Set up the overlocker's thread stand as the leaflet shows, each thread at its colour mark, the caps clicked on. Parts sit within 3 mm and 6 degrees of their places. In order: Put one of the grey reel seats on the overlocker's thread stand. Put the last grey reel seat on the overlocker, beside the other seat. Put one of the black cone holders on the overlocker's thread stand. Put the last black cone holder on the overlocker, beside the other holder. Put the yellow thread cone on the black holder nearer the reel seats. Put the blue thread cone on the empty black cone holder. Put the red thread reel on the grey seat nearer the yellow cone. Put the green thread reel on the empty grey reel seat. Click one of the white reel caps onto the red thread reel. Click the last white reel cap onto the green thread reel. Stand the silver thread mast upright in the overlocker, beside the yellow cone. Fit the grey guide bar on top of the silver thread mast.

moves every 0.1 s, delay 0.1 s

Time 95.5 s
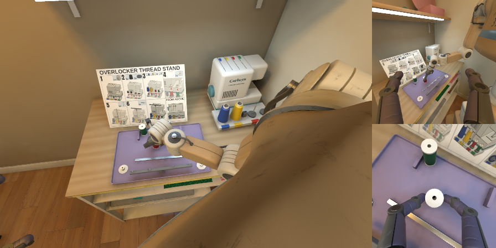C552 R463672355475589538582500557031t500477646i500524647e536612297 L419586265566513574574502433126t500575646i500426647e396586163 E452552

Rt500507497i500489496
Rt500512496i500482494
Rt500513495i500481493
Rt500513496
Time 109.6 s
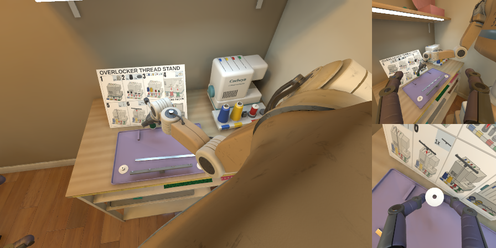C552 R461662379467584543580500560027t500478645i500522646e523608301 L419586265566513574574502433126t500575646i500426647e396586163 E452552

R551482516500507500500
R552482515500507499500
R552482514500507499500
R551482513499508500500
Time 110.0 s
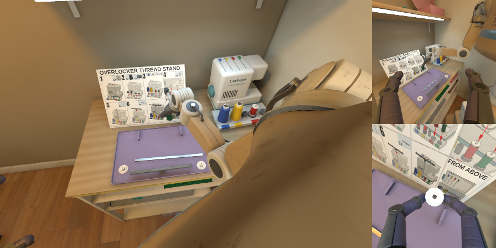C552 R482655386472585545585500553027t500478645i500522646e530610299 L419586265566513574574502433126t500575646i500426647e396586163 E452552

R549481513500508500500
R551480512500509499500
R551480510500509499500
R551479509500509500500
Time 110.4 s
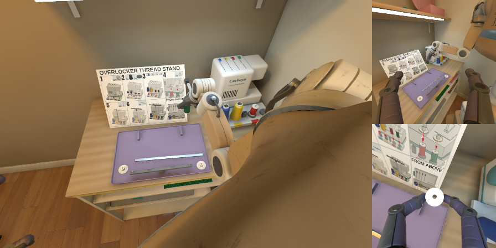C552 R504647391477585548591500542027t500478645i500522646e532611298 L419586265566513574574502433126t500575646i500426647e396586163 E452552

R550480509501510500500
R552481508501510499500
R552482508501510499500
R554484509500510500500
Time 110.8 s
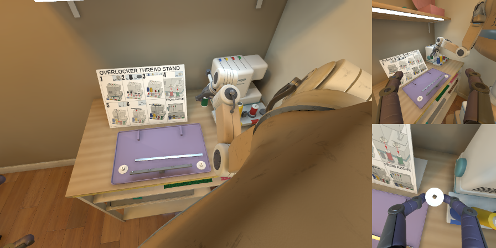C552 R525639395484585551596500529027t500478645i500522646e532610300 L419586265566513574574502433126t500575646i500426647e396586163 E452552

R553488509500509500500
R554492510500507500500
R554495510500506500500
R555498511499506500500
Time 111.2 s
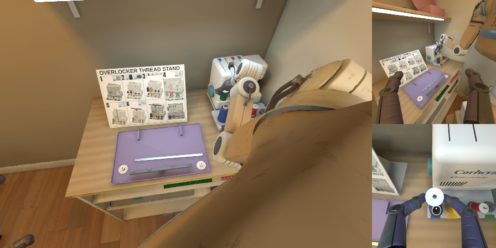C552 R548634399490584553599501517027t500478645i500522646e532608308 L419586265566513574575502433126t500575646i500426647e395586163 E452552

R555501511499505500500
R555504509500504499500
R555505508500504499500
R555508505500504499500
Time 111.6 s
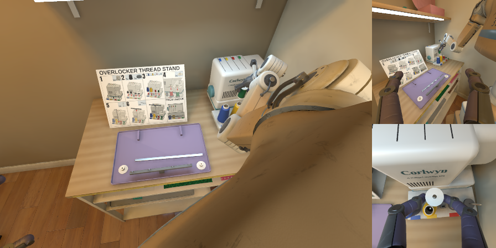C552 R572635404493585553599502510027t500478645i500522646e538603319 L419586265566513574575502433126t500575646i500426647e395586163 E452552

R555510503501504499500
R552511499501504499500
R550511497501504499500e531493506
R542510495501504499500
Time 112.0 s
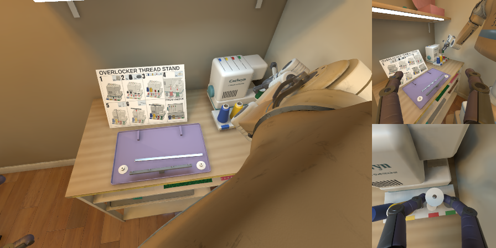C552 R595640405496584553600501505027t500478645i500522646e550599326 L419586265566513574574502433126t500575646i500426647e395586163 E452552

R529508495501503499500
R516503496
hold
hold
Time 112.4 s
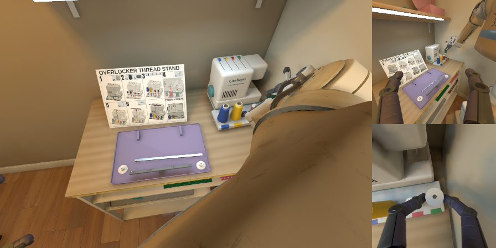C552 R608644404499584554600501501027t500478645i500522646e558597327 L419586265566513574574502433126t500575646i500426647e395586163 E452552

hold
hold
hold
R500499498
R499498497
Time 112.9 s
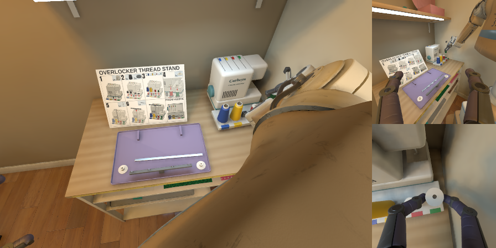C552 R608644404499584554600500501027t500478645i500522646e559597327 L419586265566513574574502433126t500575646i500426647e395586163 E452552

hold
hold
hold
R500500499
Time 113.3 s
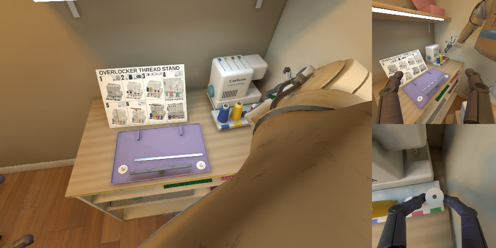C552 R608644404499584554600500501027t500478645i500522646e558597327 L419586265566513574574502433126t500575646i500426647e395586163 E452552

R500502499
R500503499
R500503499
R500504499
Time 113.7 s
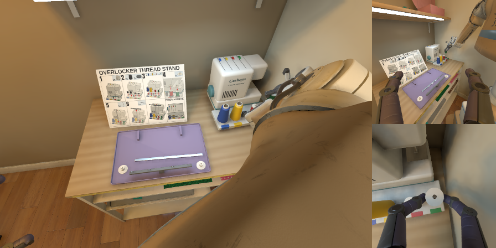C552 R608645404499584554600500501027t500478645i500522646e558597326 L419586265566513574574502433126t500575646i500426647e395586163 E452552

R501504499
R500503498
R500501498
hold
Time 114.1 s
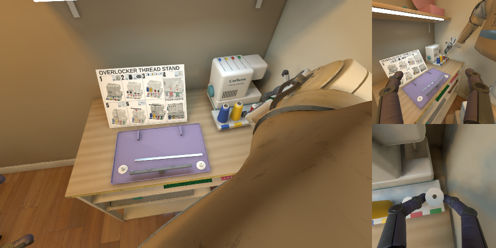C552 R608647404499584554600500501027t500478645i500522646e559597326 L419586265566513574574502433126t500575646i500426647e395586163 E452552

hold
R500512499
R500525499
R500529499
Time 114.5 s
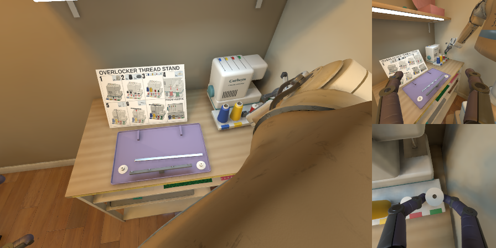C552 R608652404499584554600500501027t500478645i500522646e559597326 L419586265566513574574502433126t500575646i500426647e395586163 E452552

R500527499
R499520498
R499511499t500509497i500485495
R500503499t500503499i500495499
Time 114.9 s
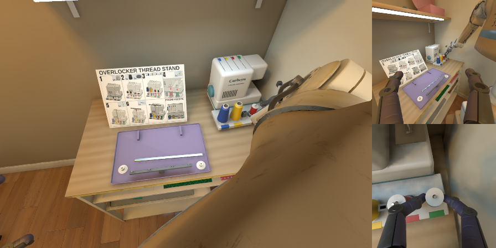C552 R608662404499584554600500501027t500478645i500522646e562597325 L419586265566513574574502433126t500575646i500426647e395586163 E452552

Rt500499500i500501500
Rt500497500i500503500
R500498499t500495500i500504500
hold
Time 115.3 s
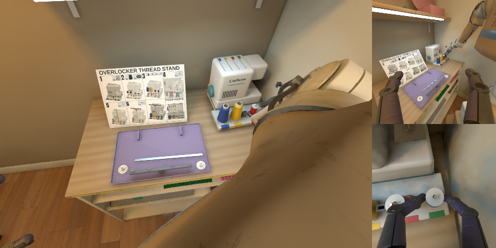C552 R608663404499584554600500501033t500476646i500525646e563597325 L419586265566513574574502433126t500575646i500426647e395586163 E452552

Rt500497500
Rt500498500
Ri500501500
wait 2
R498485498
R494472498
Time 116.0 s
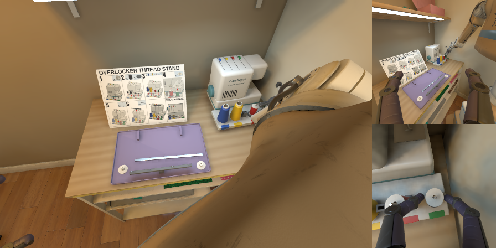C552 R608663404499584554600500501040t500471646i500528647e563597325 L419586265566513574574502433126t500575646i500426647e395586163 E452552

R480467495499499499500
R465468492498497499500t500504500i500496500
R454471491498497499500t500503500i500495499
R451477489498497500500t500503500i500497500
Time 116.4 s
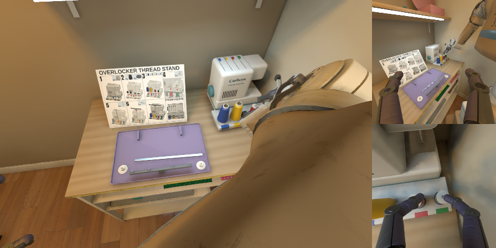C552 R600651402500585553600499503039t500472646i500527647e552601323 L419586265566513574574502433126t500575646i500426647e395586163 E452552

R448482488497496500500t500504500i500494499
R448485487497495500500t500499500i500501500
R449488486498496500500t500499500i500501500
R448489485498496500500i500502501
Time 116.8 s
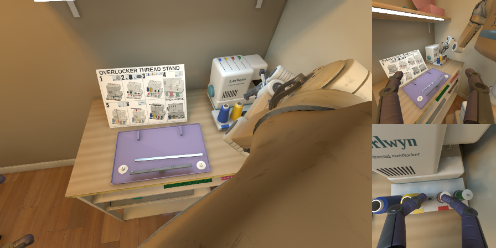C552 R579643398498587550600498508030t500476646i500522646e541606315 L419586265566513574574502433126t500575646i500426647e395586163 E452552

R448491483498495500500
R449493482498495500500
R448496480498495500500
R450498480499495500500
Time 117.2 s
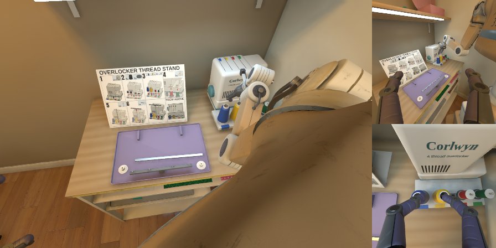C552 R556639392496588548599497514033t500475646i500525647e537610304 L419586265566513574574502433126t500575646i500426647e395586163 E452552

R451500479499495501500
R452501477499495501500e505504479
R451503476499495501500e508503481
R452505476499494502500e513502486
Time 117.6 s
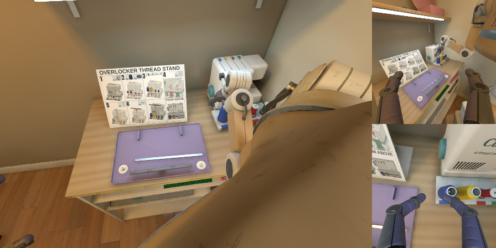C552 R535639383494589546598496521033t500475646i500525647e541613293 L419586265566513574574502433126t500575646i500426647e395586163 E452552

R453507475499494502500e516501491
R454508474500494501500e518500496
R453510474500494501500e518499503
R454511475499493502500e513498509
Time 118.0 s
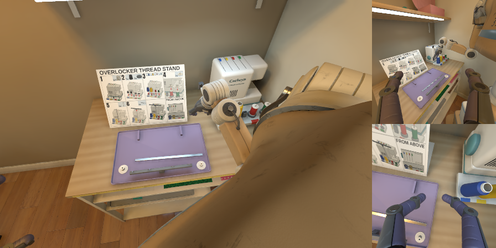C552 R514642372489589545596497528033t500475646i500524647e549613289 L419586265566513574574502433126t500575646i500426647e395586163 E452552

R455513476499493502500e508497513
R455515476499493502500e502497517
R454515476498493502500
R454516477498493501500
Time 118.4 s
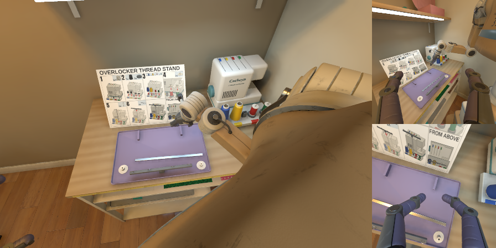C552 R494648362484589543593499537033t500475646i500524647e555612296 L419586265566513574575502433126t500575646i500426647e395586163 E452552

R454516478499493501500
R454516478499493501500
R455516478499492502500
R454517477499492502500e471498507
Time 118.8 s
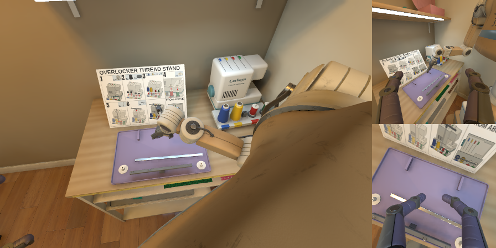C552 R474655352479590539589500546033t500475646i500524647e548610304 L419586265566513574575502433126t500575646i500426647e395586163 E452552

R455516475500493501500e470496507
R456515474500493501500e467495504
R458515473501493502500e467495499
R458514471502492502500e465494496
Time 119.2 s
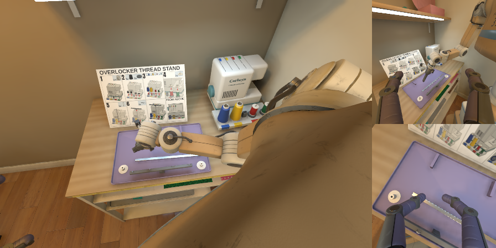C552 R454662342475589537583501555033t500475646i500524647e536609307 L419586265566513574575502433126t500575646i500426647e396586163 E452552

R459513470502493502500e464493493
R462512470502494502500
R469509474502495501500
R478505481502496501500
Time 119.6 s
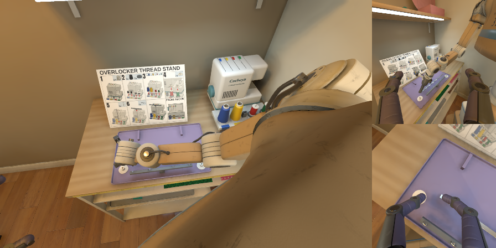C552 R436669330469588537578500563033t500475646i500524647e521606305 L419586265566513574575502433126t500575646i500426647e396586163 E452552

R489502490
R498500496500499501500
hold
hold
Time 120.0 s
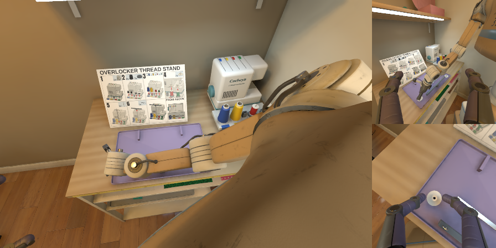C552 R429671324467587538575500566033t500475646i500524647e515604302 L419586265566513574575502433126t500575646i500426647e396586163 E452552

hold
hold
R502499501
hold
hold
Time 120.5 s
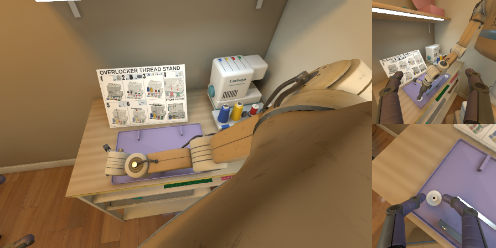C552 R429671325467587537575500566033t500475646i500524647e515604302 L419586265566513574574502433126t500575646i500426647e396586163 E452552

hold
R503509500
R503518500
R503518500
R502511500
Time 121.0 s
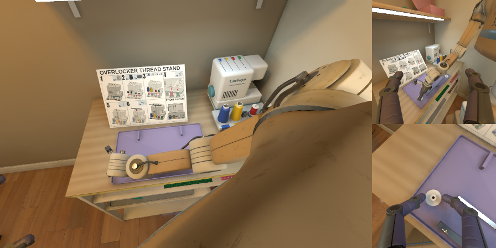C552 R430675325467587537575500566033t500475646i500524647e514604301 L419586265566513574574502433126t500575646i500426647e396586163 E452552

R502505500
hold
hold
Rt500504501i500494500
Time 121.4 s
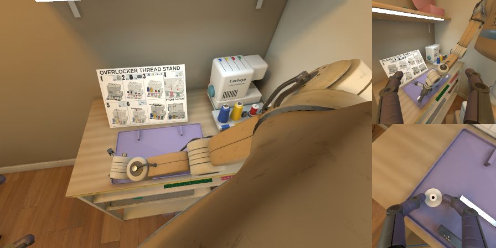C552 R430679325467587537575500566033t500475646i500524647e513604299 L419586265566513574574502433126t500575646i500426647e396586163 E452552

hold
Rt500505500i500494500
Rt500506500i500494500
Rt500506500i500494500
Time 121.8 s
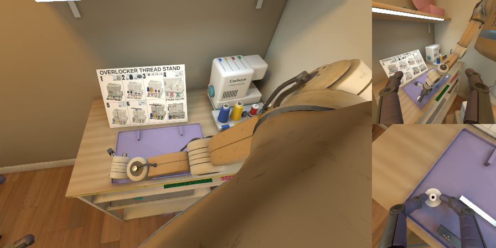C552 R430679325467587537575500566022t500480646i500519647e513604300 L419586265566513574574502433126t500575646i500426647e396586163 E452552

Rt500505500i500494500
Rt500506500i500494500
Rt500506500i500494500
Rt500504498i500494497
